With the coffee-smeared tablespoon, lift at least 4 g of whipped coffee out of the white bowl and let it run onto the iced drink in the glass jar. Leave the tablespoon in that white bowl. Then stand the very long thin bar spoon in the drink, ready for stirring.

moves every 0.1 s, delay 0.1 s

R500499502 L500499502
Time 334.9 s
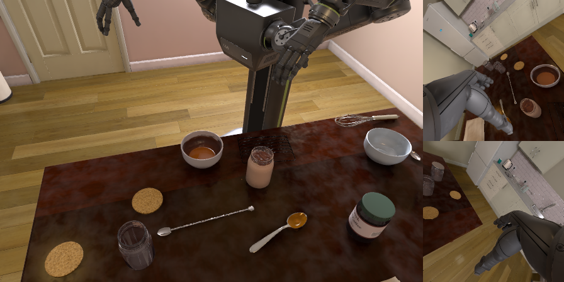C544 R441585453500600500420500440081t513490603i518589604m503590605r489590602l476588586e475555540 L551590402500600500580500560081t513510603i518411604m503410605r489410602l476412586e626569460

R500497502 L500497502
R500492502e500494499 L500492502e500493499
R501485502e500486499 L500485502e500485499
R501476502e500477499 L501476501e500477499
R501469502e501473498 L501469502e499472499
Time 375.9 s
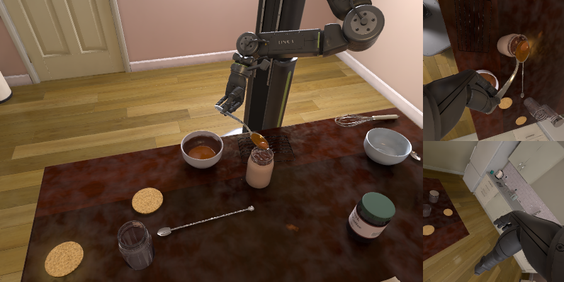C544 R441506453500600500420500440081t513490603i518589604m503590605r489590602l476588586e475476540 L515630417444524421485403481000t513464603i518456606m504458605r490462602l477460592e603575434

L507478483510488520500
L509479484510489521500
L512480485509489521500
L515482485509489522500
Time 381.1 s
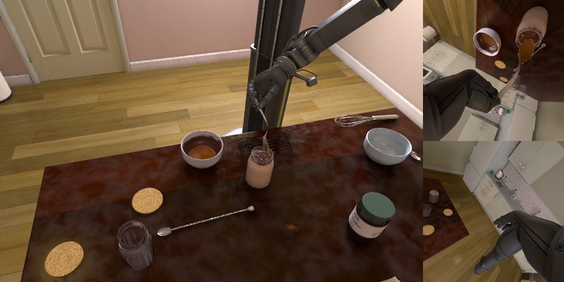C544 R441506453500600500420500440081t513490603i518589604m503590605r489590602l476588586e475476541 L535614400462511408568436464000t513465603i518457606m505458605r490461602l477460592e613535427

Lm499507496
hold
L498500503500501499500
L489501507498504492500
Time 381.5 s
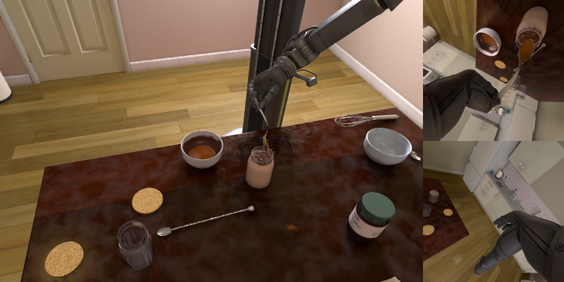C544 R441506453500600500420500440081t513490603i518589604m503590605r489590602l476588586e475476541 L535614400462511408568436464000t513465603i518457606m504458605r490461602l477460592e613535427

L480503511497508486500m501508495
L472503514496511481500
L469504517495513479500
L466503519495515479500m498505497
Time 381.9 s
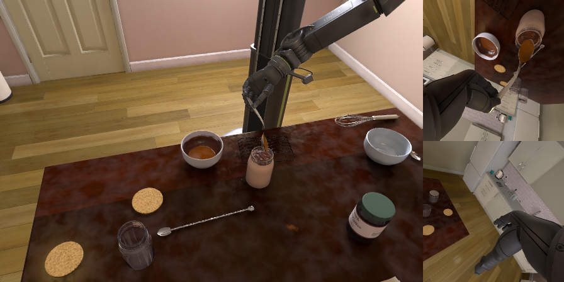C544 R441506453500600500420500440081t513490603i518589604m503590605r489590602l476588586e475476541 L529615403457514411555426462000t514465603i518457606m507458605r490461602l477460592e616544429

L465504522495516479500
L463507527494517480500
L461509532494518480500m499507496r500504498
L459512538493519481500
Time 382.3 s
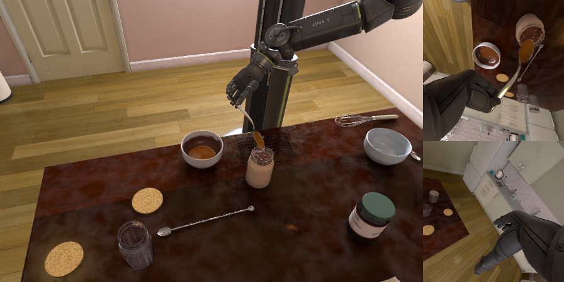C544 R441506453500600500420500440081t513490603i518589604m503590605r489590602l476588586e475476541 L518617409448519417532414460000t513465603i518457606m504458605r490461602l477460592e613560431

L458513542492520483500
L457514546492521485500m500508496r502506497
L456514547492521487500
L454513548494521491500
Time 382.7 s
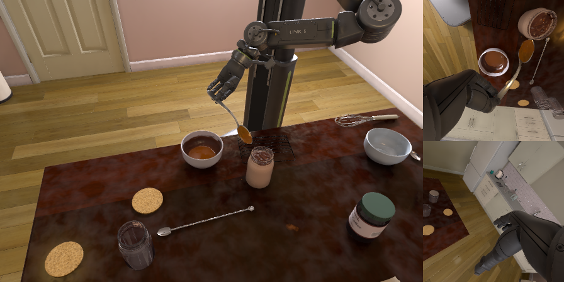C544 R441506453500600500420500440081t513490603i518589604m503590605r489590602l476588586e475476541 L503622423434524429505407464000t513465603i518457606m502459605r490462602l477460592e602575433

L453513549497522494500m502508495r501505497
L453514548500522499500
L456517546503522502500
L463524539506519506500m498506497r501504498
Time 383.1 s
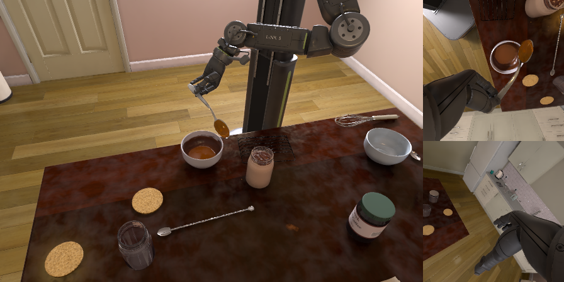C544 R441506453500600500420500440081t513490603i518589604m503590605r489590602l476588586e475476540 L488627438420526445493406466000t514465603i518457606m507459605r490462602l477460592e590585436

L472531530510516508500
L483541518514511511500
L492545508516506512500m500508495
L499544502513503510500
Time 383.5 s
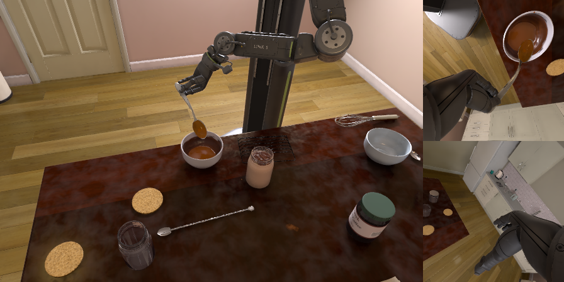C544 R441506453500600500420500440081t513490603i518589604m503590605r489590602l476588586e475476540 L480636446412523459495409458000t513465603i518457606m503458605r490461602l477460592e587589439

L502539500509501506500
L502535500
L501530501501500500500
L501524502498500498500
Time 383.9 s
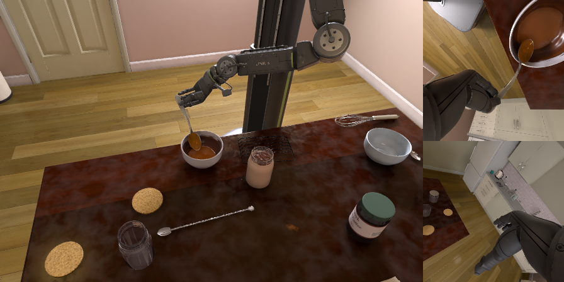C544 R441506452500600500420500440081t513490603i518589604m503590605r489590602l476588586e475476540 L480650446410521463501414449000t513465603i518457606m504459605r490461602l477460592e586592442

L500517502495500496500e495511512
L501513502492500495500e494511512
L502512500490500493500
L502512499489500493500
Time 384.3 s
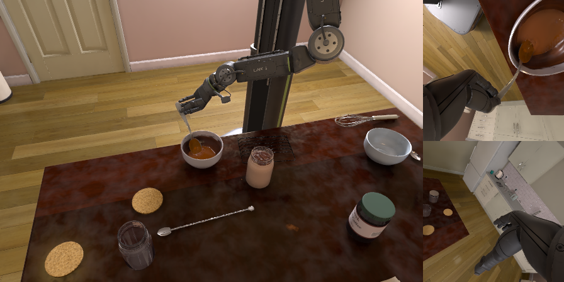C544 R441506453500600500420500440081t513490603i518589604m503590605r489590602l476588586e475476540 L480655446410522462498411454000t513465603i518457606m504458605r490461602l477460592e585595445

L502512498489499493500
L503512497490499493500
L504512496490499493500
L504511496490500493500
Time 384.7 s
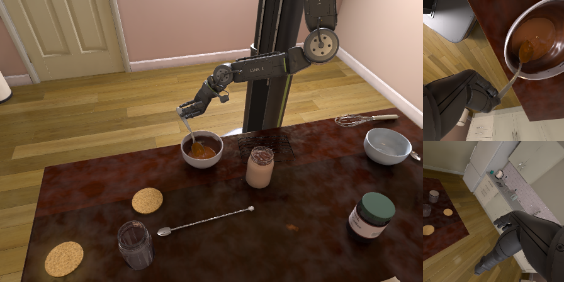C544 R441506453500600500420500440081t513490603i518589604m503590605r489590602l476588586e475476540 L481659445412525459491407464000t513465603i518457606m504458605r490461602l477460592e583597447

L505511496490500493500
L504510496490500493500
L504509496489500493500
L502507498488500492500
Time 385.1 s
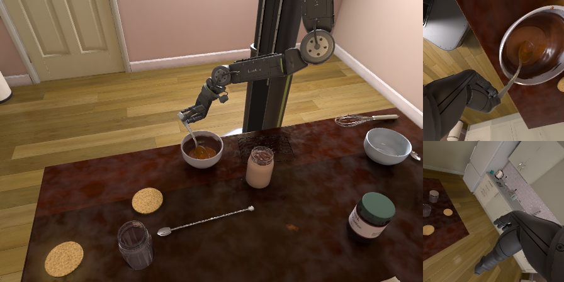C544 R441506453500600500420500440081t513490603i518589604m503590605r489590602l476588586e475476540 L482663443414527456483405475000t513465603i518457606m504458605r490461602l477460592e581598449

L501505500485500490500
L499504504483500488500
L496501507481500487500
L495496509481500487500
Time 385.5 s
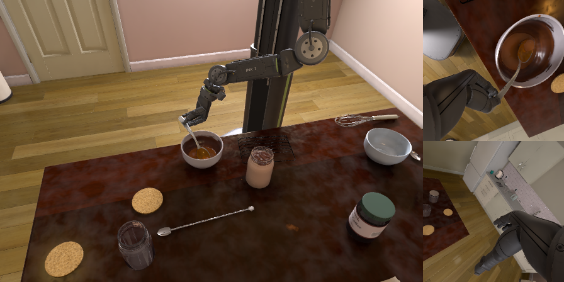C544 R441506453500600500420500440081t513490603i518589604m503590605r489590602l476588586e475476540 L482665442417528452474404489000t513465603i518457606m504458605r490461602l477460592e577600452

L494491510482499488500
L494484510485499490500
L495482509488499492500
L497485506492500494500
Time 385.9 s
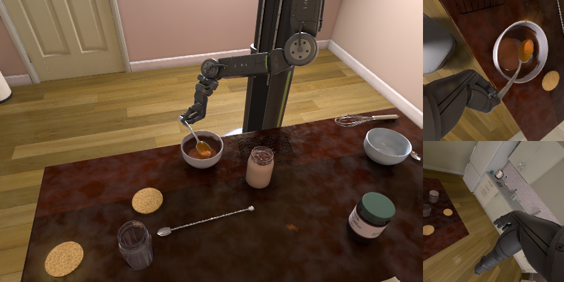C544 R441506453500600500420500440081t513490603i518589604m503590605r489590602l476588586e475476540 L481662445421529447462408506000t513465603i518457606m504458605r490461602l477460592e571602455

L499491504
hold
hold
hold
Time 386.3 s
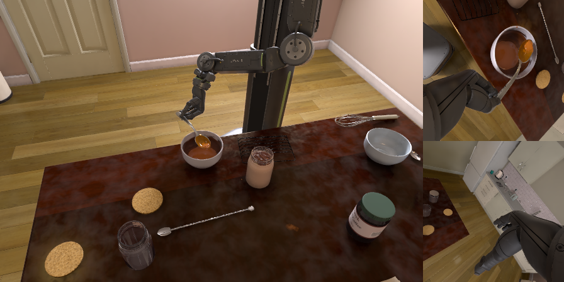C544 R441506453500600500420500440081t513490603i518589604m503590605r489590602l476588586e475476540 L480659446422530445458410510000t513465603i518457606m504458605r490461602l477460592e570602455

hold
hold
hold
L500500500
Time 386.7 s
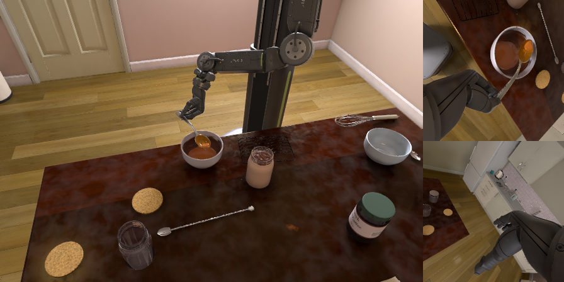C544 R441506453500600500420500440081t513490603i518589604m503590605r489590602l476588586e475476540 L480659446422530445458410510000t513465603i518457606m504458605r490461602l477460592e570602455

hold
hold
hold
hold
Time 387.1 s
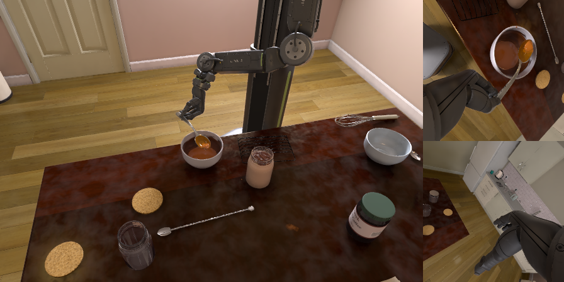C544 R441506453500600500420500440081t513490603i518589604m503590605r489590602l476588586e475476540 L480659445422530445458410510000t513465603i518457606m504458605r490461602l477460592e570602455

hold
hold
hold
hold
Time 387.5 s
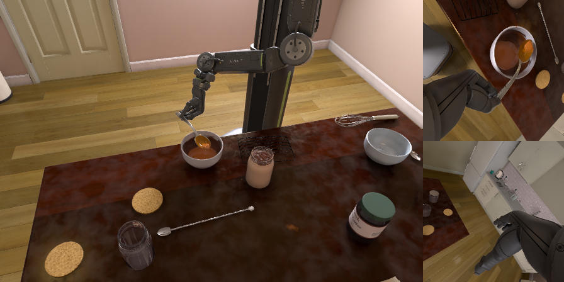C544 R441506453500600500420500440081t513490603i518589604m503590605r489590602l476588586e475476540 L480659445422530445458410510000t513465603i518457606m504458605r490461602l477460592e570602455

hold
hold
Lt501470482
hold
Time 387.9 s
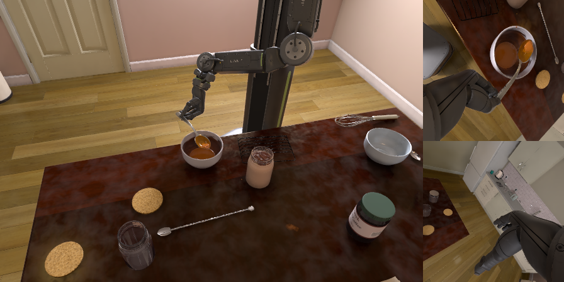C544 R441506453500600500420500440081t513490603i518589604m503590605r489590602l476588586e475476540 L480659445422530445458410510000t513465603i518457606m504458605r490461602l477460592e570602455

hold
hold
hold
hold
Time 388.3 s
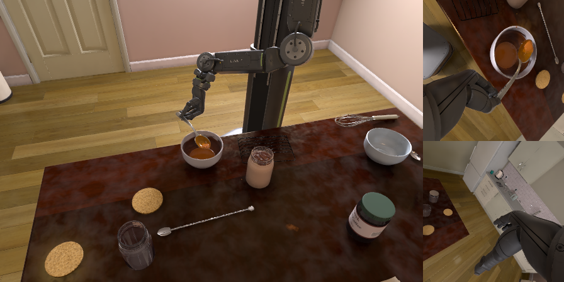C544 R441506453500600500420500440081t513490603i518589604m503590605r489590602l476588586e475476540 L480659445422530445458410510000t513465603i518457606m504459605r490461602l477460592e570602455

L506491500499500501500
L513483497498500502500
L523472493498499503500
L531465489498499503500
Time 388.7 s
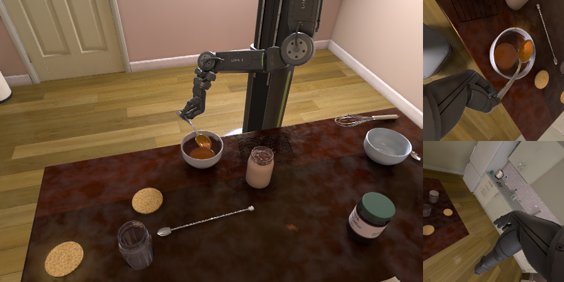C544 R441506453500600500420500440081t513490603i518589604m503590605r489590602l476588586e475476540 L483656445421528445460409511000t513465603i518457606m504459605r490461602l477460592e573601453

L537463485499497504500
L540465480499494505500
L542470475501491505500e540481484
L542474471502488506500
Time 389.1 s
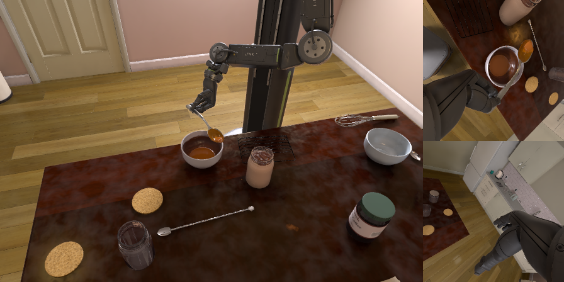C544 R441506453500600500420500440081t513490603i518589604m503590605r489590602l476588586e475476540 L495645439423525441463407509000t513465603i518457606m504459605r490461602l477460592e586596447

L542479467504485506500
L541482465505483507500
L537484466506483508500
L531483468507484510500
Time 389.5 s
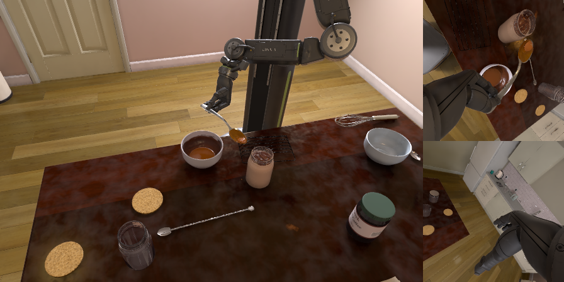C544 R441506453500600500420500440081t513490603i518589604m503590605r489590602l476588586e475476540 L506640429431523432468405500000t513465603i518457606m504459605r490461602l477460592e597588442

L523481472509485513500
L517480476510486515500
L512479479511486517500
L508478481511487518500
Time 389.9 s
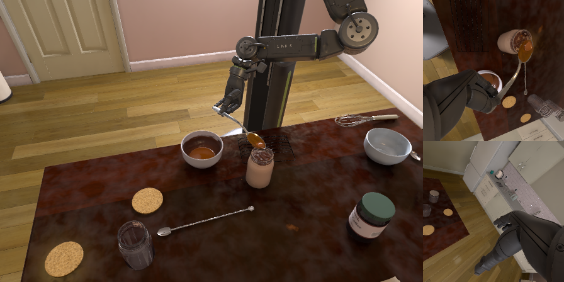C544 R441506452500600500420500440081t513490603i518589604m503590605r489590602l476588586e475476540 L514634420439522424482403487000t513465603i518457606m504459605r490461602l477460592e604581439

L506477482511487519500
L505476483510488520500
L507477484510488521500
L509479484510488521500
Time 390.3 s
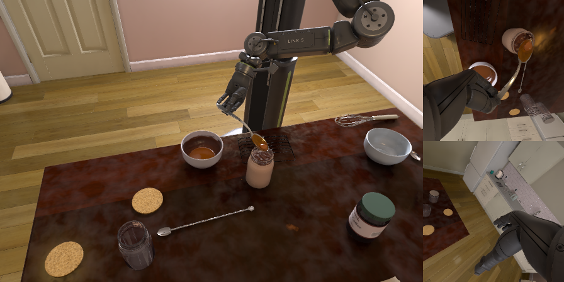C544 R441506453500600500420500440081t513490603i518589604m503590605r489590602l476588586e475476540 L516626413447519417508404473000t513465603i518457606m504459605r490461602l477460592e609574436

L512481485509489522500
L515482485509489522500
L518484486508490522500
L520485487507490522500e523474504
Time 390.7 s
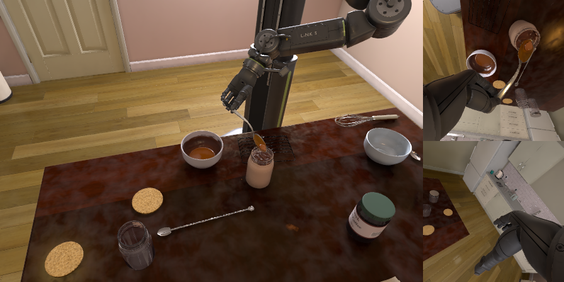C544 R441506453500600500420500440081t513490603i518589604m503590605r489590602l476588586e475476540 L521621407453516413534412466000t513465603i518457606m504459605r490461602l477460592e615565435

L523487489507491523500e525478510
L524488490506491523500e528489519
L525489490506491524500
L526489489505490523500
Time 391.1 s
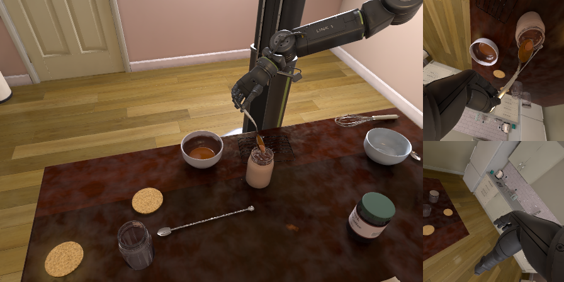C544 R441506453500600500420500440081t513490603i518589604m503590605r489590602l476588586e475476541 L527617404458511410557426464000t513465603i518457606m504458605r490461602l477460592e623560440

L524490490504491520500
L521492492503493515500
L514495495502495510500
L508497498
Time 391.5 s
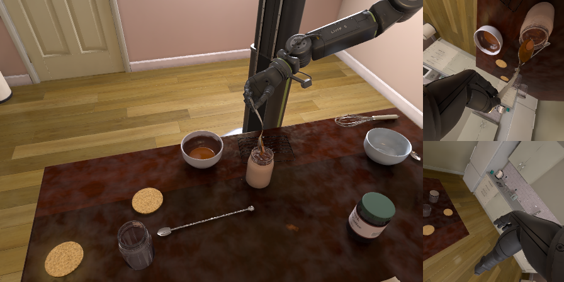C544 R441506453500600500420500440081t513490603i518589604m503590605r489590602l476588586e475476540 L534615400464508407573440466000t513465603i518457606m504458605r490461602l477460592e631565451

L503498500500499502500
hold
hold
hold
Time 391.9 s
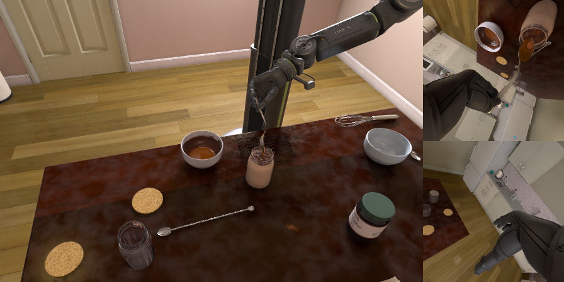C544 R441506452500600500420500440081t513490603i518589604m503590605r489590602l476588586e475476540 L535614400465508407574442467000t513465603i518457606m504458605r490461602l477460592e632565453

hold
hold
hold
hold
